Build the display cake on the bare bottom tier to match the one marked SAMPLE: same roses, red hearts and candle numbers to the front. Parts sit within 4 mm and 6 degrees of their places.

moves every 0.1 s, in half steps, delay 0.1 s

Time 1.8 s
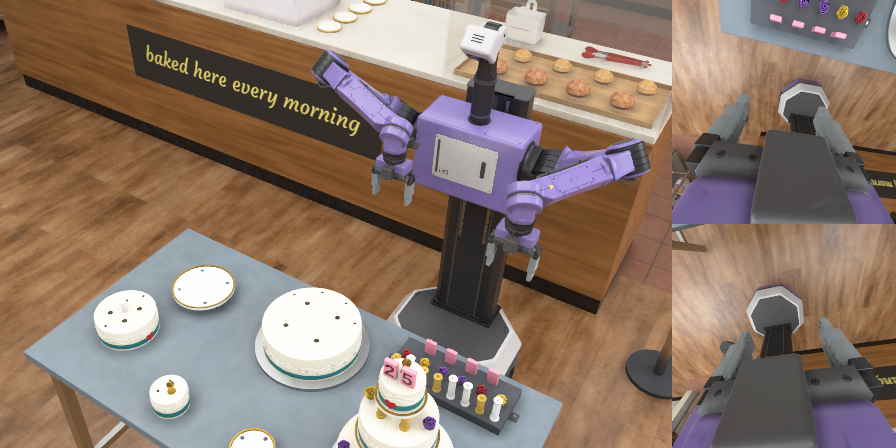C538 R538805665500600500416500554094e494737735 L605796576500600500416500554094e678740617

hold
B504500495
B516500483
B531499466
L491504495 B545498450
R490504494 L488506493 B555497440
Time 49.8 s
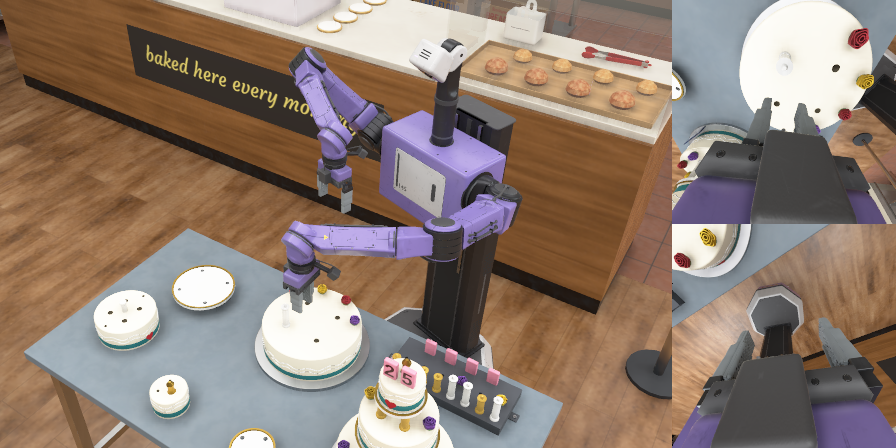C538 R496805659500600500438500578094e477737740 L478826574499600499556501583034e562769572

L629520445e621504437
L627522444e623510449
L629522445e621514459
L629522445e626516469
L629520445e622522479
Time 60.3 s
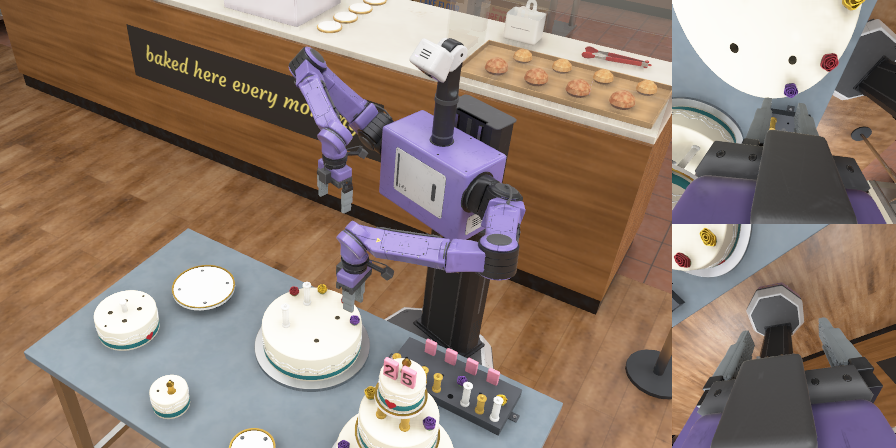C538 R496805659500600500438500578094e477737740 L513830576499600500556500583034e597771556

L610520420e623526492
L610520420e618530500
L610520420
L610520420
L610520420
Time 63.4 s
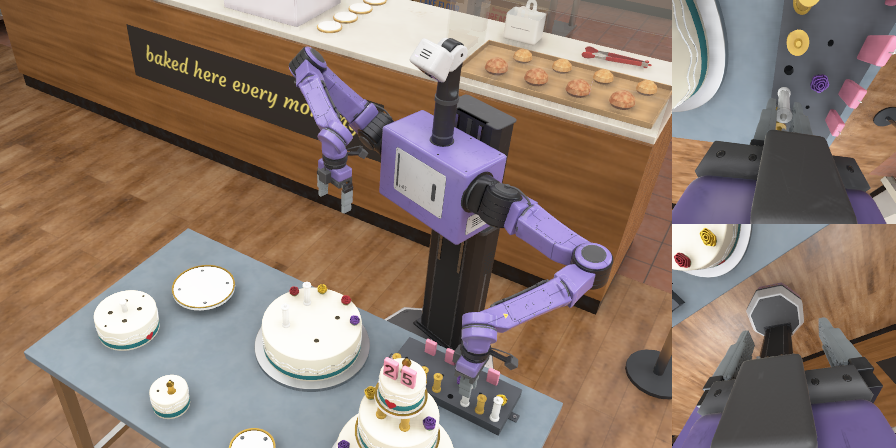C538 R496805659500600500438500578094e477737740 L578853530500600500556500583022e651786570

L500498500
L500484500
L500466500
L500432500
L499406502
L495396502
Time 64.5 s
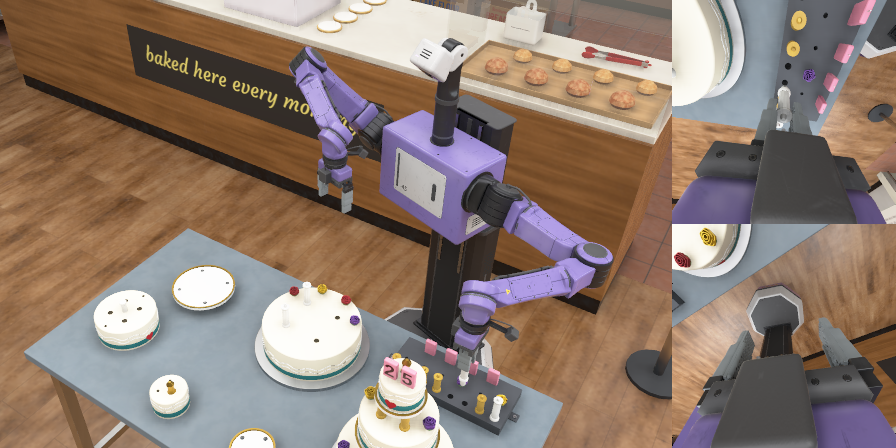C538 R497805659500600500438500578094e477737740 L571829532500600500556500583021e646782566

L375484550e410470455
L370488553e403476458
L370490553e396476464
L370492555
L370492553
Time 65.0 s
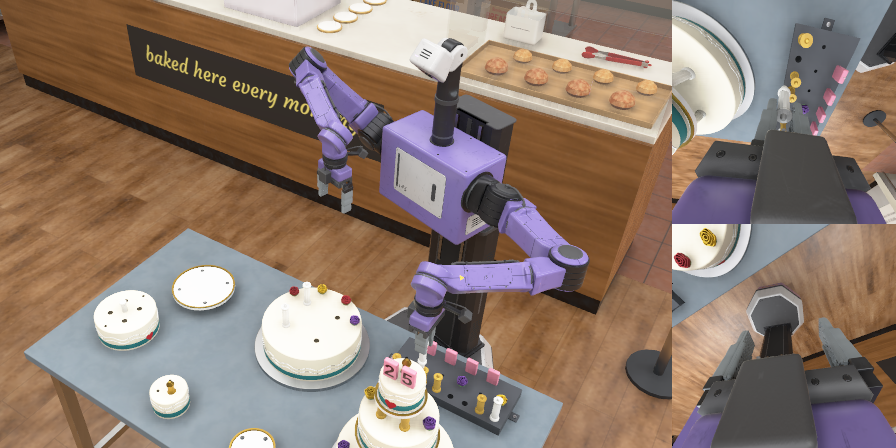C538 R496805659500600500438500578094e477737740 L547826542501600500556500583021e629777558

L370492553
L370492553e377478495
L370490553e378482504
L370490553e375486514
L371490551e377488523
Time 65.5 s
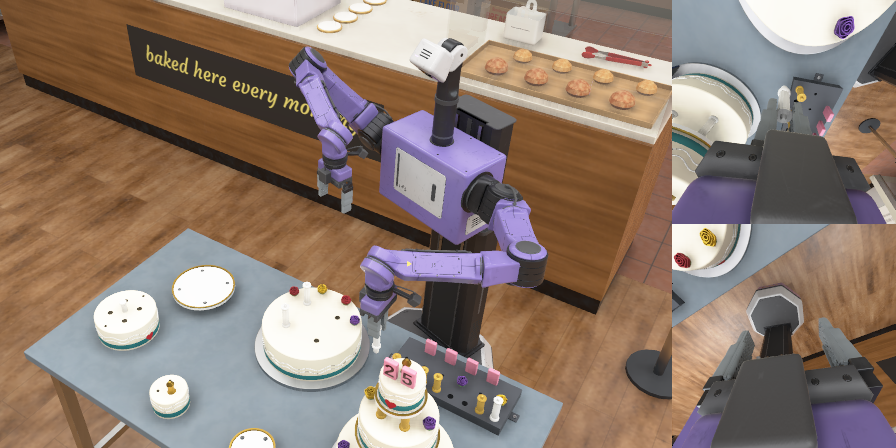C538 R496805659500600500438500578094e477737740 L519825553501600500556500583021e603772556

L371492551e376490533
L374492550e376496542
L388492547
L408496537
L439506524
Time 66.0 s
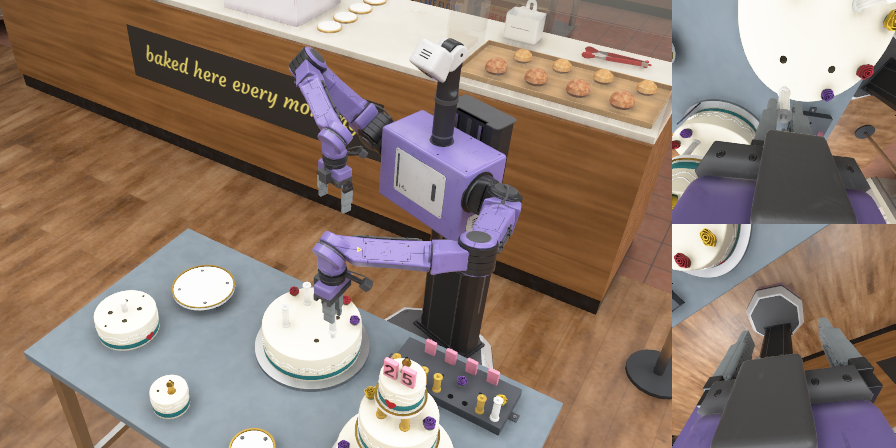C538 R496805659500600500438500578094e477737740 L492823564501600500556500583021e576769563

L466516510
hold
L496508499
hold
hold
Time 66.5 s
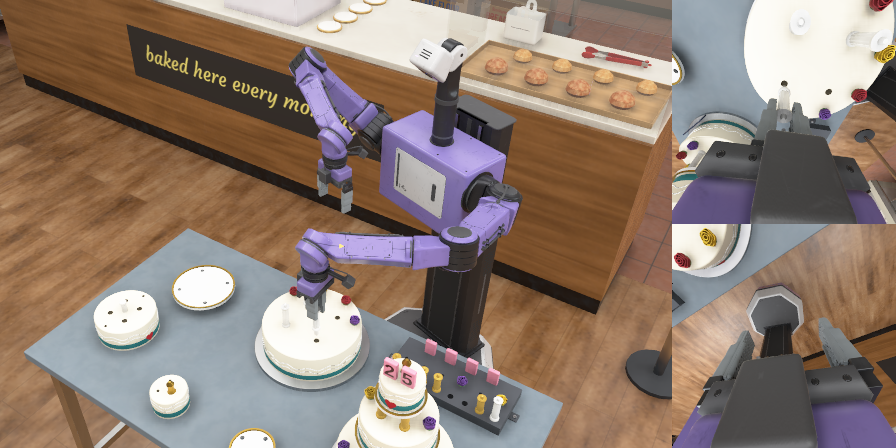C538 R496805659500600500438500578094e477737740 L484825567500600500556500583021e568770567

hold
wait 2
L501512498
L501522498
L502532501502498501500
L500532500
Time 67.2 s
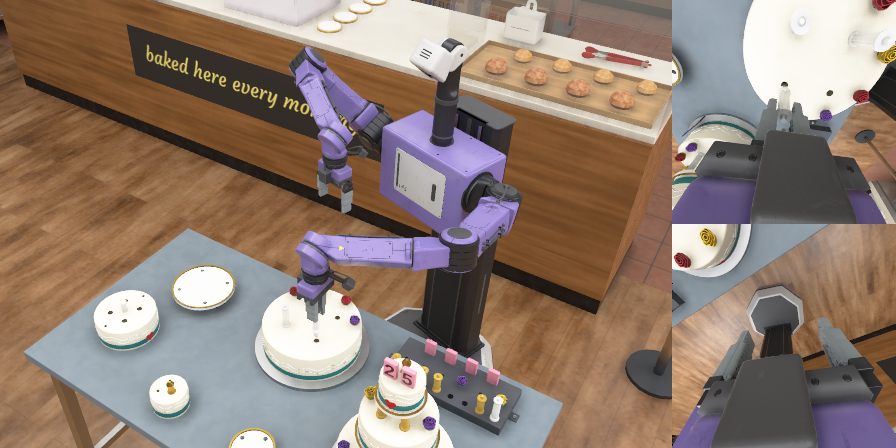C538 R496805659500600500438500578094e477737740 L484828567500600500556500583021e568771567

L502534501
L500534500
L500534500e499520497
L500532500e499520497
Le499518497
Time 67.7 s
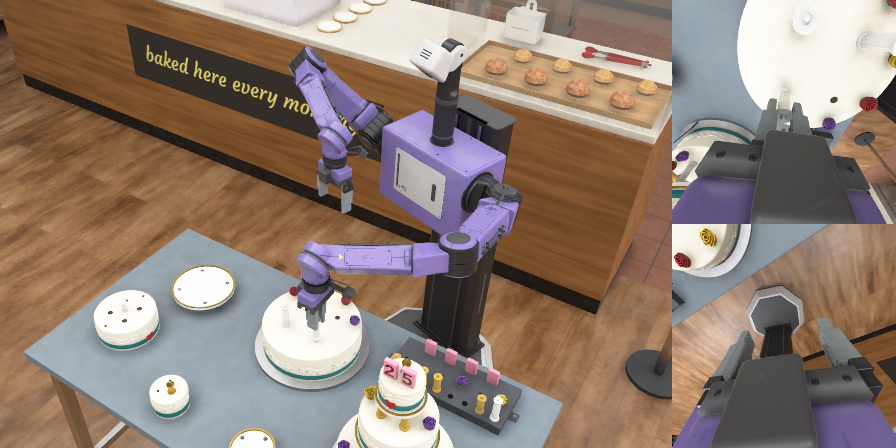C538 R496805659500600500438500578094e477737740 L484835567500600500555500583021e568775566

hold
L502502501
hold
hold
L500500500501500498510
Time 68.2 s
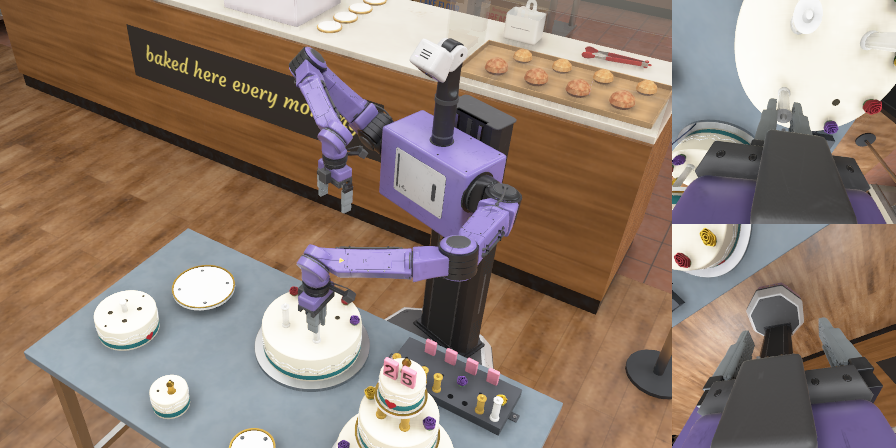C538 R496805659500600500438500578094e477737740 L484836567499600500555500583021e569776566

hold
hold
L500500500
L500498500
L500486500
L500470500
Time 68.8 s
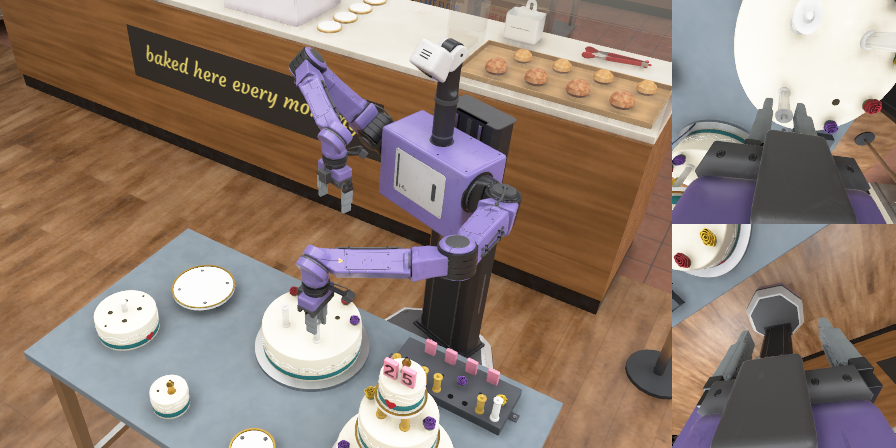C538 R496805659500600500438500578094e477737740 L484836567500600501555499583031e568776566

L502448501
L505436498500500500503
L523444492
L544466481
L572492468e572498464
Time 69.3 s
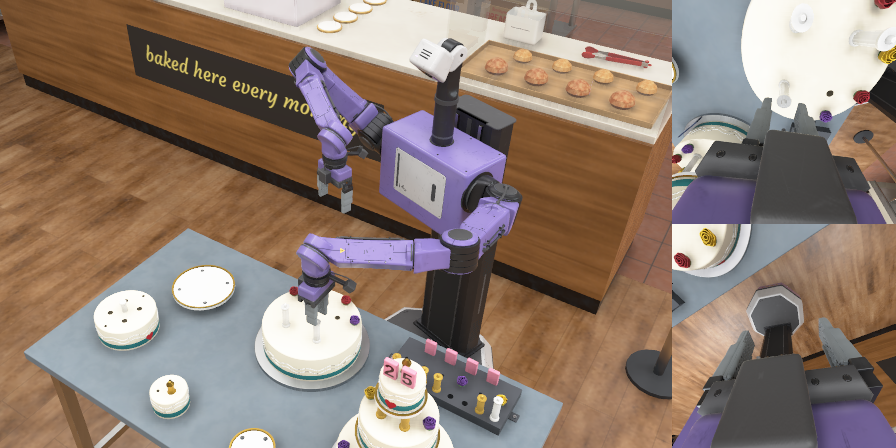C538 R496805659500600500438500578094e477737740 L485826567500600501555500583034e569771566

L594508457500500500500e596508456
L611516451e612514455
L619518447e618514462
L622520446e619516471
L622520446e619520480
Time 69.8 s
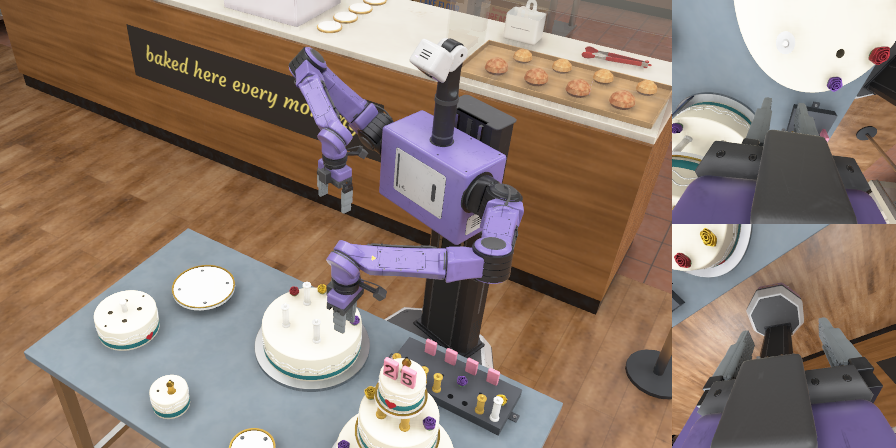C538 R496805659500600500438500578094e477737740 L505827558499600500555500583034e589772558

L622520446
L622520446
L623520447
L623520447
L622520446
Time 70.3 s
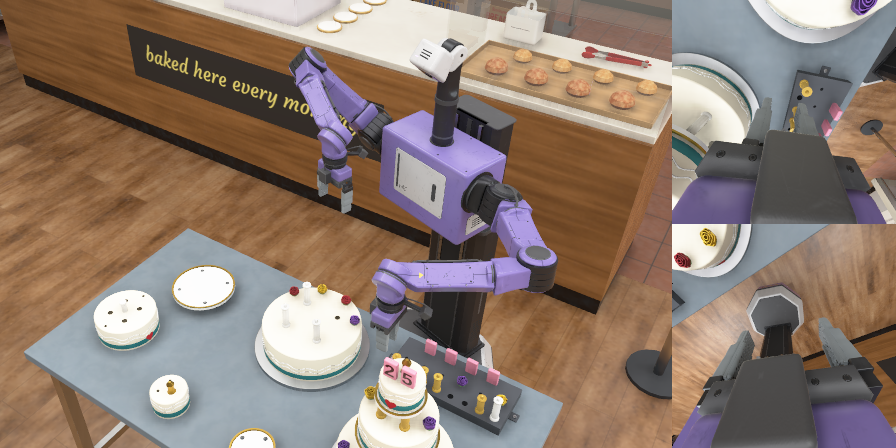C538 R496805659500600500438500578094e477737740 L533831545499600500555500583034e619777556

L622520446
L622520446
L622520446
L622520446
L622520446
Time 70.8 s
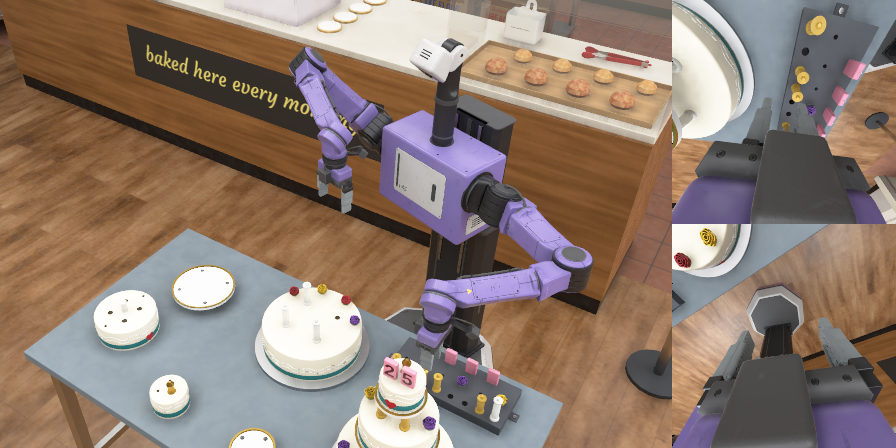C538 R496805659500600500438500578094e477737740 L559836534500600501556500583034e641782563

L622518446498502499500
L619518447
L616518450
L605518455
L583514463e533502526
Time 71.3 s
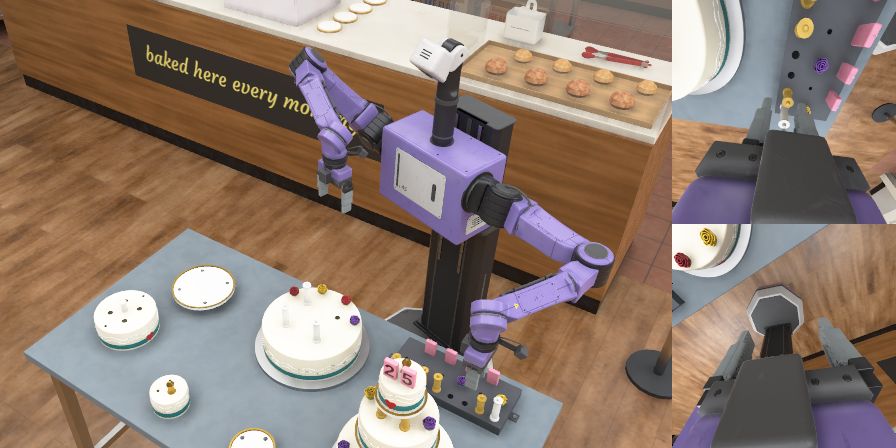C538 R497805659500600500438500578094e477737740 L585840523499600500556500583034e654787572

L557508475e519500518
L531504486
L513500494
hold
hold
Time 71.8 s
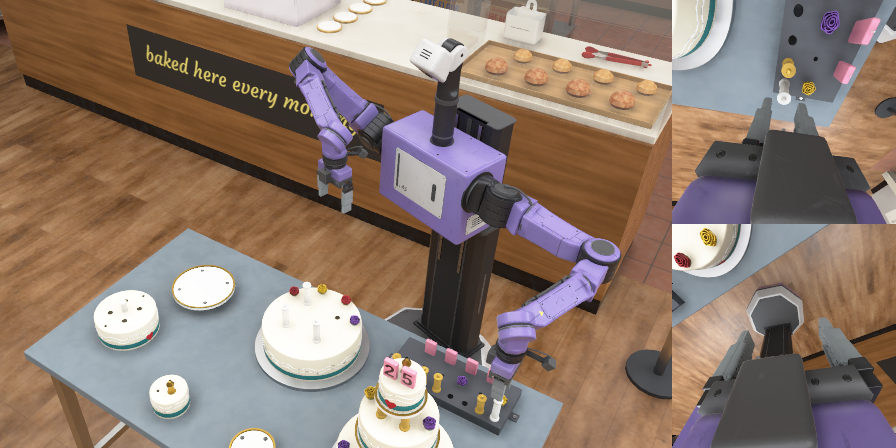C538 R496805659500600500438500578094e477737740 L595841518500600500556500583034e657787575

hold
L500512500
L500526500
L500546500
L500558500
L500556500
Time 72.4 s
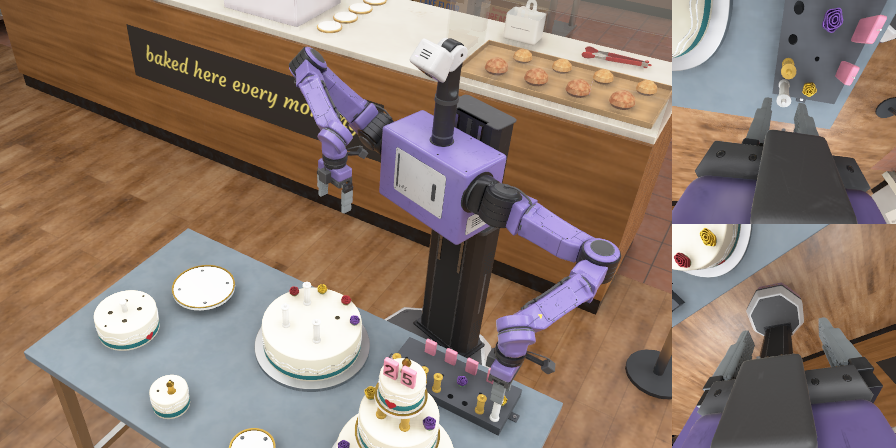C538 R496805659500600500438500578094e477737740 L595846518500600500556500583034e657787575

L500544500
L500526500
hold
hold
L499500502500500500465
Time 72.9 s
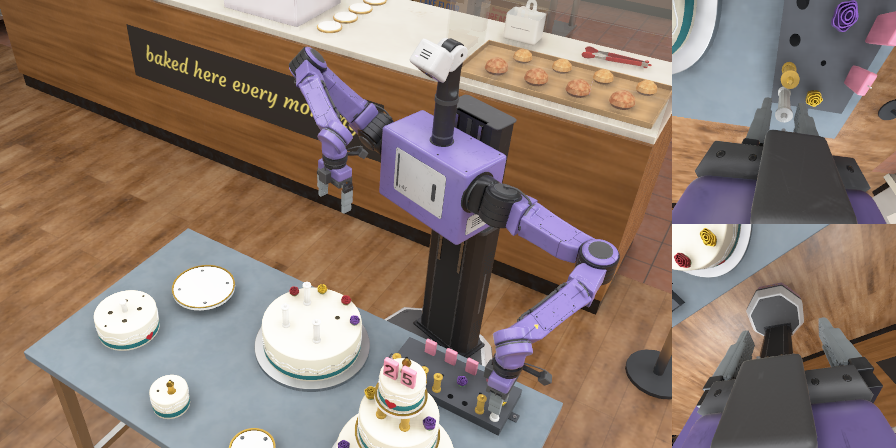C538 R496805659500600500438500578094e477737740 L595853518500600500556500583034e656787574

hold
hold
hold
L500496500
L500484500
L500466500
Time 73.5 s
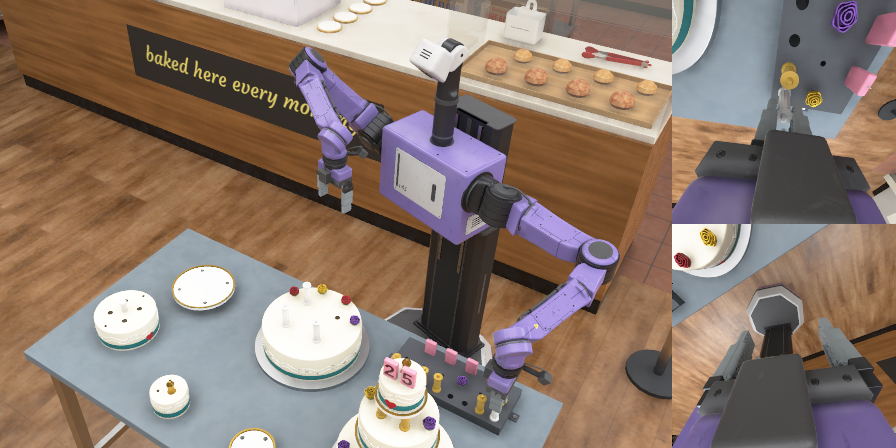C538 R496805659500600500438500578094e477737740 L595853518500600500556500583021e657787574

L500436500
L500410500
L497394501
L494398504
L479418515
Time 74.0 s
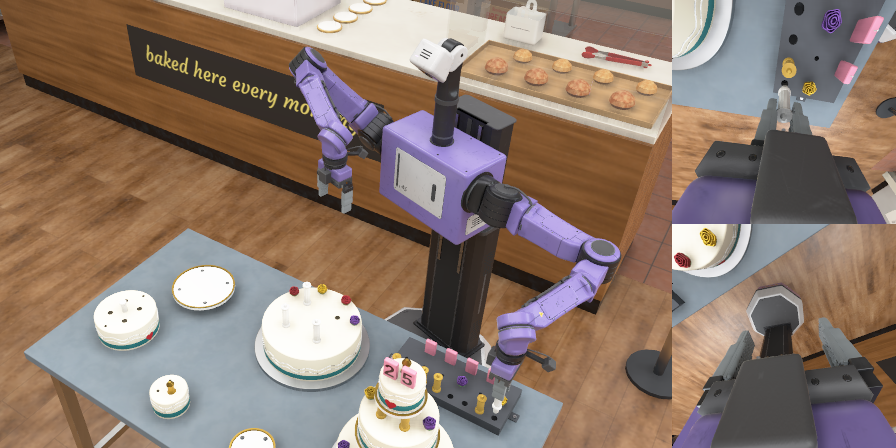C538 R496805659500600500438500578094e477737740 L595837518500600500556500583021e657787575

L459440529
L433462547
L412476562
L396484574
L392488578
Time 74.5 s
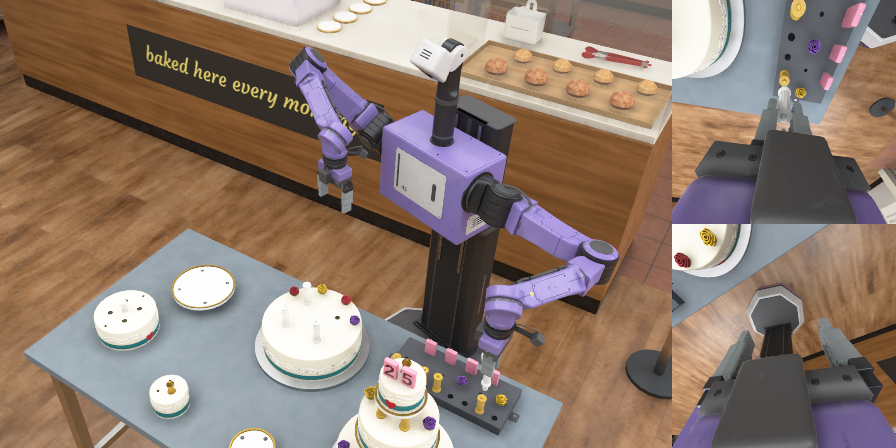C538 R497805659500600500438500578094e477737740 L583827527500600500556500583021e652784570

L392488580
L390486580
L390486580
L390486580
L390486580
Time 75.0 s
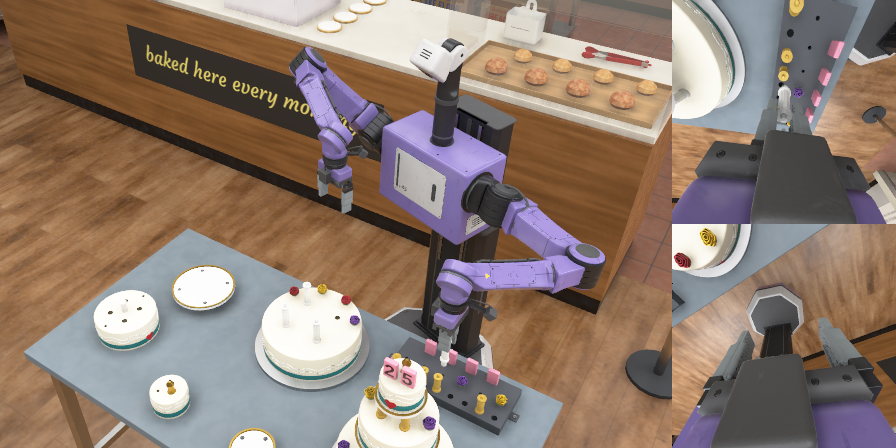C538 R497805659500600500438500578094e477737740 L561824542500600500556500583021e642781563

L390486580e408480467
L390486580
L390488580
L390486580
L390486580
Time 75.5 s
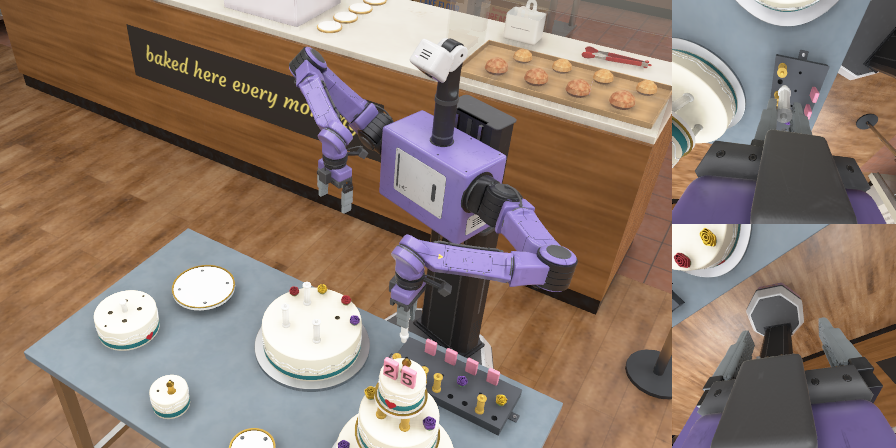C538 R496805659500600500438500578094e477737740 L535821561501600500556500583021e616774556

L389486582e382476501
L390488580e381480510
L390492580e379486518
L393496577e383488525
L405510568
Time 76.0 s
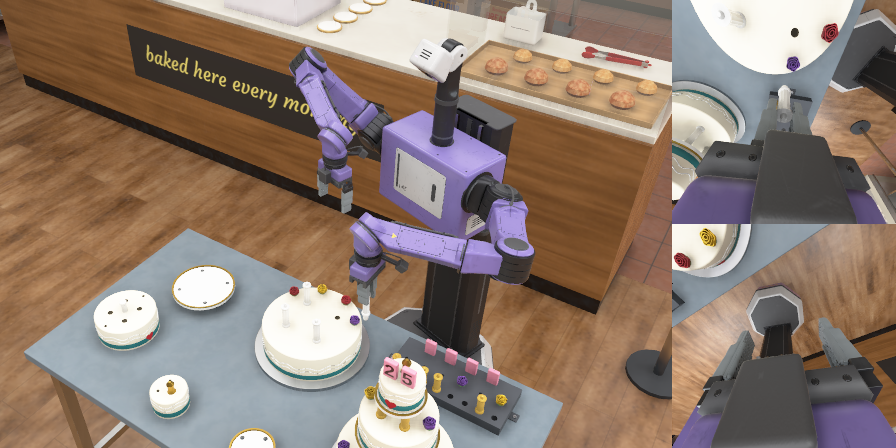C538 R496805659500600500438500578094e477737740 L512819578501600500556500583021e590769558

L420524557501498503500
L447534537
L469534518
L490524505
hold
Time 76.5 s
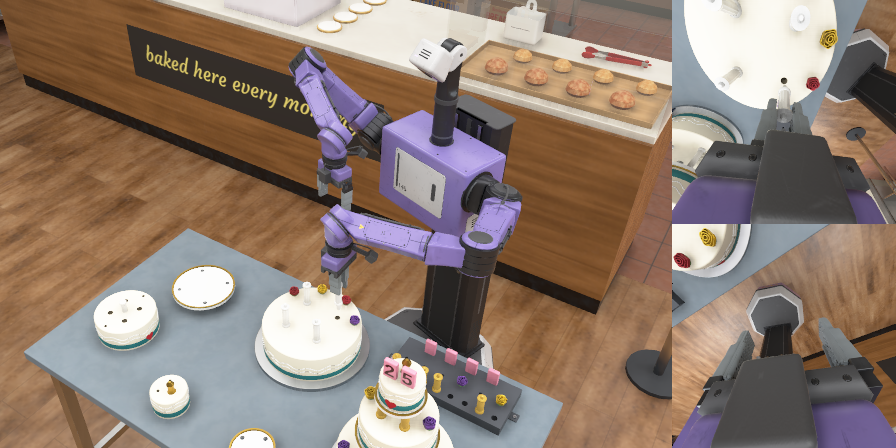C538 R496805659500600500438500578094e477737740 L498823588500600500556500583021e578770562

hold
hold
hold
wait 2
L501512498
L501522498
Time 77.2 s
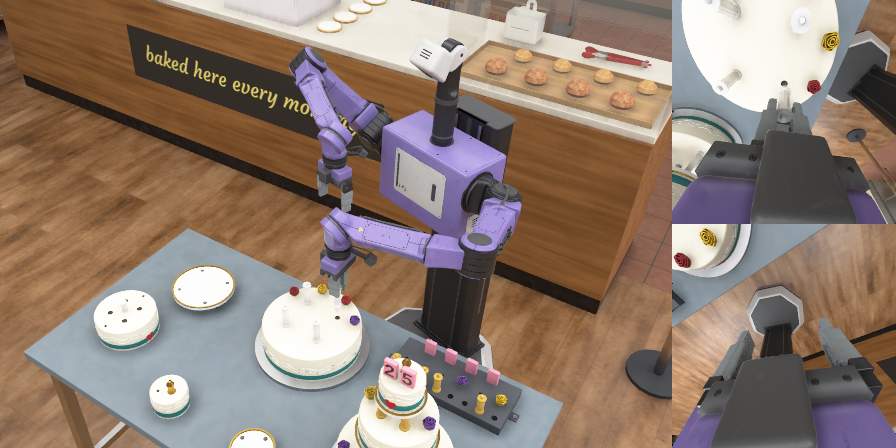C538 R496805659500600500438500578094e477737740 L498825587500600500555500583021e578771562

L501532498
L500532500e499520497
L500534500e499522497
L500534500e496520499
L500534500e499522497
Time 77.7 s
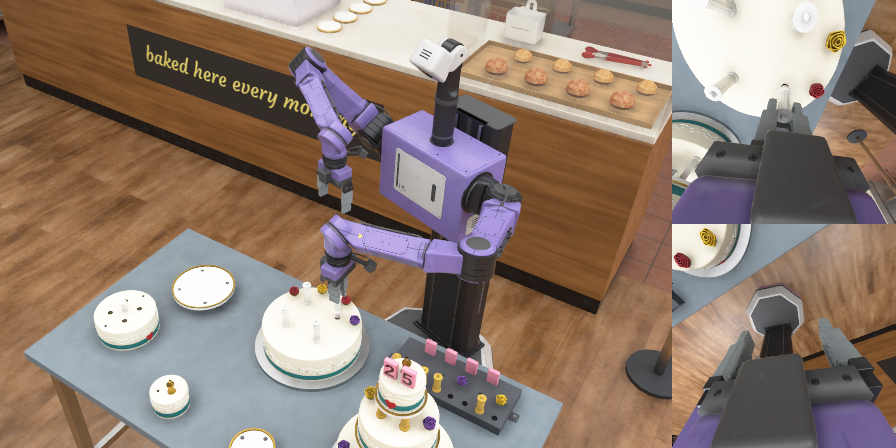C538 R496805659500600500438500578094e477737740 L498831587500600500555500583021e578774561

L501530503
L502520501
L500510500
hold
hold
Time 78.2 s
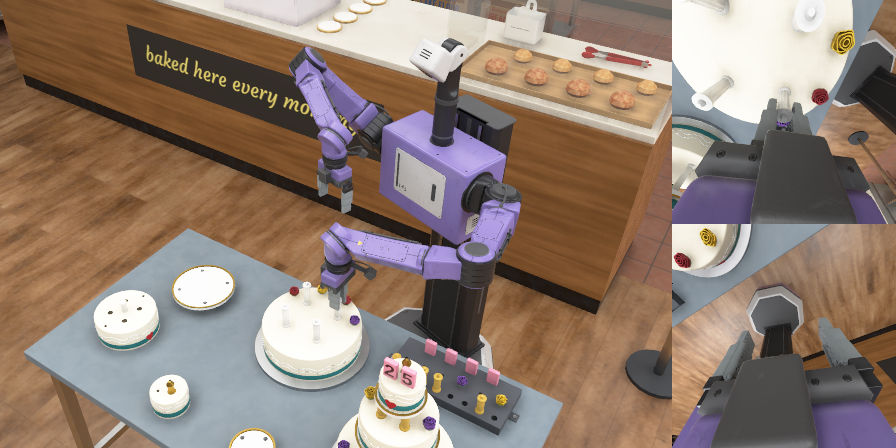C538 R496805659500600500438500578094e477737740 L498836587500600500556500583021e578777561

hold
R489506502496502499460 L500500500500500500510
R473514503493506495460 L500498500
R445526504487510490460 L500486500
R420536508480516486483 L500468500
R398538510474520484500 L503446499
